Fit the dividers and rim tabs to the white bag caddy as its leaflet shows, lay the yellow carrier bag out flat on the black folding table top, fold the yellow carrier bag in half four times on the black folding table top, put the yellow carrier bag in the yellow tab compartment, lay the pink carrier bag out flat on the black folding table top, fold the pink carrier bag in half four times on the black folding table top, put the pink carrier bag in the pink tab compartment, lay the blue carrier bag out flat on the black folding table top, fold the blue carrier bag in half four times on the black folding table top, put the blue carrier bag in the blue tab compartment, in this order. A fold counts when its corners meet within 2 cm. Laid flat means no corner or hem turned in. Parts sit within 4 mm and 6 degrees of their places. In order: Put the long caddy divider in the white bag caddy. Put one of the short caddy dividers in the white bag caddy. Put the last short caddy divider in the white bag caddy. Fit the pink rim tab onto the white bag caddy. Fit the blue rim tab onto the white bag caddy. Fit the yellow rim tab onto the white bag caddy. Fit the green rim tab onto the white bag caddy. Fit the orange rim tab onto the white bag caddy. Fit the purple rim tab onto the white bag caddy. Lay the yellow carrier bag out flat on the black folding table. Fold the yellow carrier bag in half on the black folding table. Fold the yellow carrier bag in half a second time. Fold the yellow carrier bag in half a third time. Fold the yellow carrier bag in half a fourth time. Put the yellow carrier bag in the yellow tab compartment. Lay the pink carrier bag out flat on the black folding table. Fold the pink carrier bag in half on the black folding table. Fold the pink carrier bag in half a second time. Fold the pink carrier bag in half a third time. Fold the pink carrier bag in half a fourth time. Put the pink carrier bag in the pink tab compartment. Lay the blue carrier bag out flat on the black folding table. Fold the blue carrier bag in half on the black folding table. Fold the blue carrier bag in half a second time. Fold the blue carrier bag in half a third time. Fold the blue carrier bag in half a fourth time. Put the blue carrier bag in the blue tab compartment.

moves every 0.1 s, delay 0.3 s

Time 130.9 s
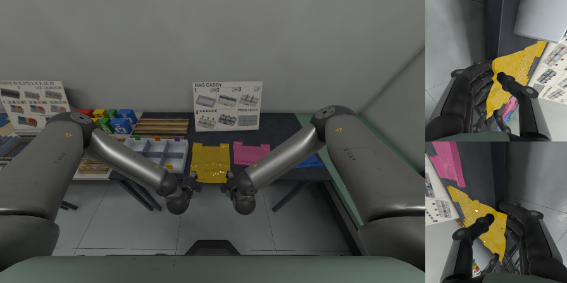C548 R517664334485570570501571429004t500489645i523514647m500510647r477511647e577561323 L477664333513570570499429571000t500510645i523488647m500492646r477490647e408563316 E500549

Ri500489495m500487494
Ri500492496
Ri500496497
hold
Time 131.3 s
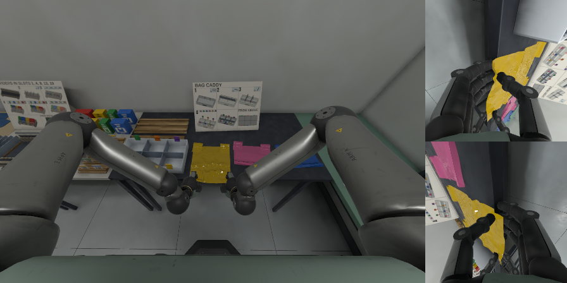C548 R517664333485570569501570429000t500489645i523511648m500506646r477510647e577562323 L477664333513570570499429571000t500510645i523488647m500492646r477490647e408563316 E500549

Ri500502500m500500499
Ri500503500
Ri500504500m500500499
Ri500504501
Ri500501501m500497499
Ri500499500m500495499
Ri500497500m500494499
Rm500492499
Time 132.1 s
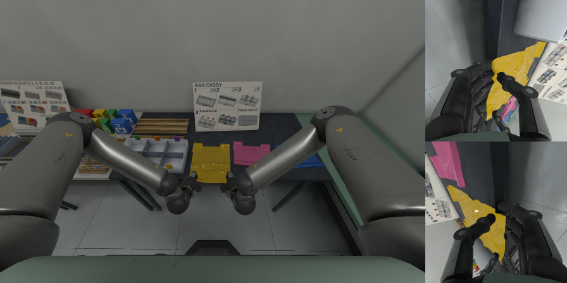C548 R517664334485570570501571429000t500490644i523514647m500508645r477510647e577561323 L477664333513570570499429571000t500510645i523488647m500492646r477490647e408563316 E500549

R499498502m500492499 L501498501
R498490505498500500500m500491499e506493499 L503489503497500500500
R497480508495500500500m500491497e515489497 L504479506495500500500
R497471513494500500500i500499499m500488494e518481497 L500473511494500500500m500504499
R498467517494501500500i500496498m500488495e514474498 L500469515493500500500i500505499e487510491
R499470519494500500500m500496497 L500470518493500500500
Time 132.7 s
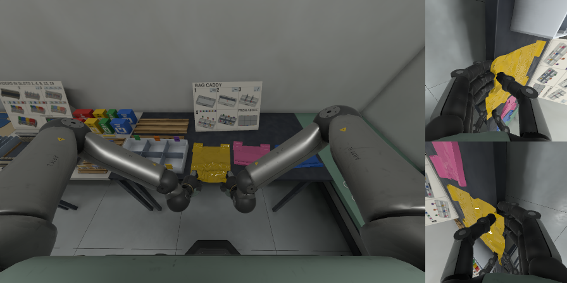C548 R516662334485573567502568427002t500491644i523513648m500510649r477510647e578561322 L478661334513573568499432573000t500509644i523487647m500491647r477490647e403567313 E500549

R500472522495500500500i500498499m500498498 L500472522495500501500
R500473525496500500500m500499498 L500473526497500501500
R500474528497500500500i500501501m500499499 L501474527497499500500
R499475529497500500500m500499499 L500475528496499500500
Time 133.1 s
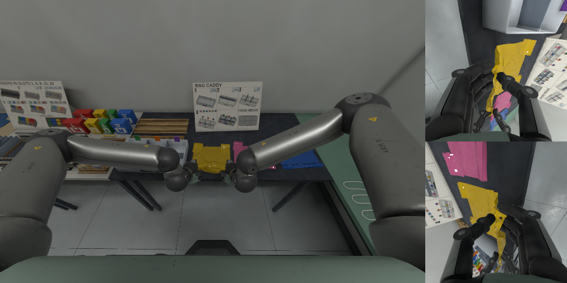C548 R516651340485578561502562421000t500490644i523511646m500506647r477510647e586552321 L478651339514578561499439579000t500509645i523489647m500492647r477490647e396571307 E500549

R500476528496500500500 L500476528496500500500
R500476528496500500500 L500476529497500500500
R500475529497500500500e501484497 L500475529497500500500
R500477528498501500500e499486498 L500477528
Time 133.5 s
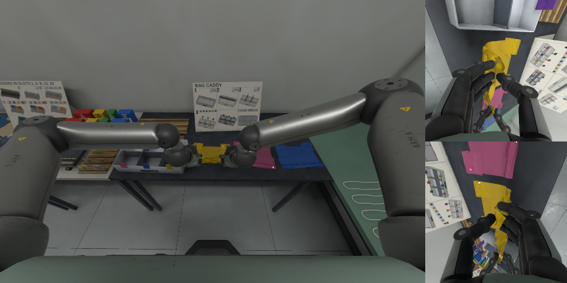C548 R515638354485582556502557418000t500491644i523511647m500507646r477510647e590542319 L478638353513582556498444583000t500509645i523490647m500492647r477490647e396562310 E500549

R500477529e497489499 L501477528499500500500
R500477529499500500500e497490499 L501477528499500500500
R500477529e495491500 L500477529499500500500
R500477529499500500500 L500477529499500500500
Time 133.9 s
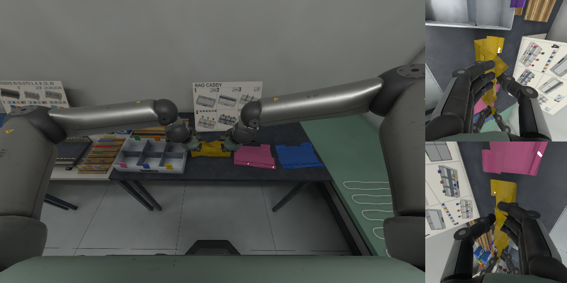C548 R515629365486584552502553415000t500491644i523511647m500507646r477510647e591535317 L478629364513584553498447585000t500509645i523490647m500492647r477490647e397556311 E500549

R500477529 L500477529
R500478528499500500500 L500477529499500500500
R501477529 L500477530
R501477530 L500478530
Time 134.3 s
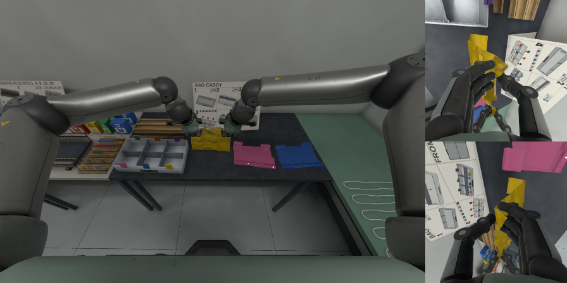C548 R514619378486585551502552414000t500491644i523511647m500507646r477510647e589530317 L478619378513585551499449586000t500509645i523490647m500492647r477490647e401550313 E500549

R500478530 L500478530
R500479530 L500479530
R500480530 L500480529
R500477529 L500477528
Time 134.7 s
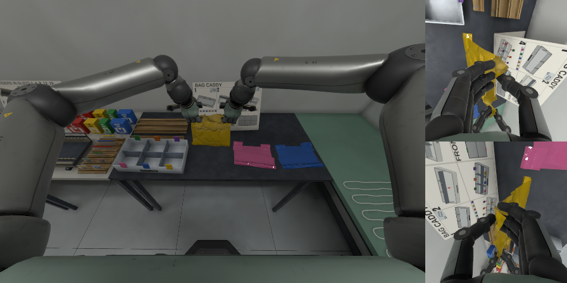C548 R514609393486586550502550414000t500491644i523511647m500507646r477510647e585528317 L477609393513586550499450587000t500509645i523490647m500492647r477490647e406545315 E500549

R500474526e477491503 L500474526
R500470520 L500471520
R500466515 L500467515
R500469509 L500469509
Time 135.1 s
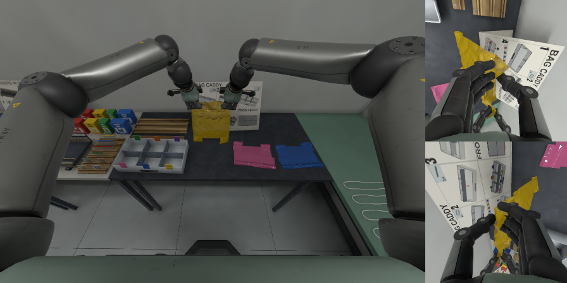C548 R514599406486586549502550414000t500491644i523511647m500507646r477510647e578525319 L477600406513586550499450587000t500509645i523490647m500492647r477490647e414540317 E500549

R500476505 L501475505
R500485503 L500485503
hold
hold
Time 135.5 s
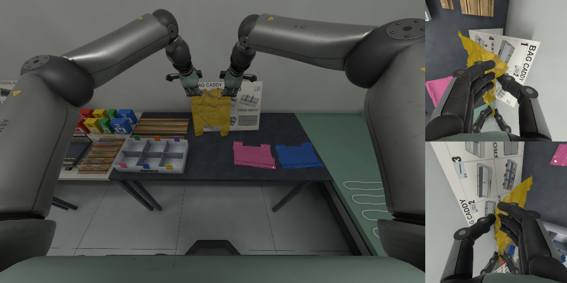C548 R514587413486586550502550414000t500491644i523511647m500507646r477510647e571520318 L477587412513586550499450587000t500509645i523490647m500492647r477490647e422533319 E500549

hold
hold
hold
hold
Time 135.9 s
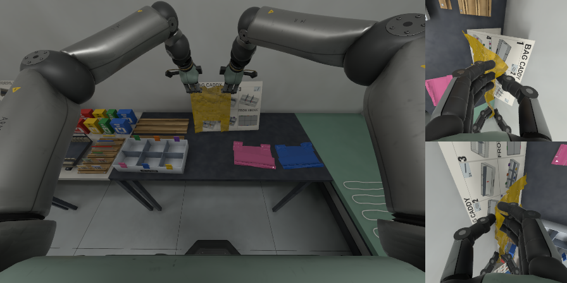C548 R514584414486585550502551414000t500491644i523511647m500507646r477510647e569519318 L477585413513586550499450586000t500509645i523490647m500492647r477490647e424531318 E500549

R501499498 L499499497
hold
hold
R500498498
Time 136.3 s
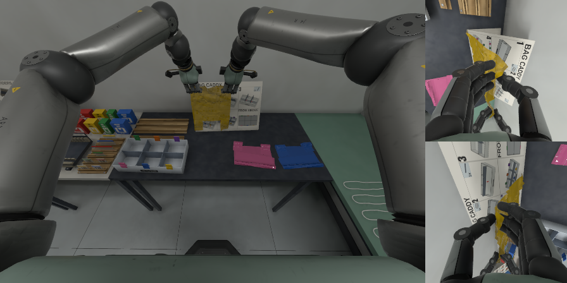C548 R514584414486585550502551414000t500491644i523511647m500507646r477510647e569519318 L477584413513586550499450586000t500509645i523490647m500492647r477490647e424531319 E500549

hold
hold
hold
R500508492 L500507492
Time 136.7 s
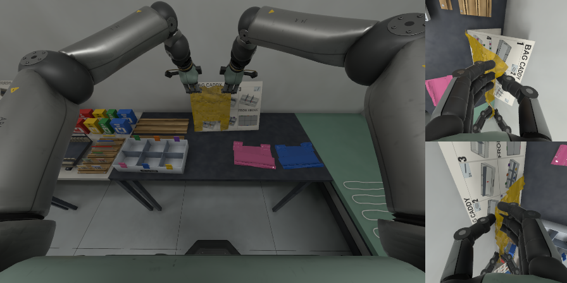C548 R514584413486585550502551414000t500491644i523511647m500507646r477510647e570519318 L477584413513586550499450586000t500509645i523490647m500492647r477490647e423531318 E500549

R500517484 L500517485
R501524479 L500524479e482512498
R500528475 L500527475
R500528473 L500528472
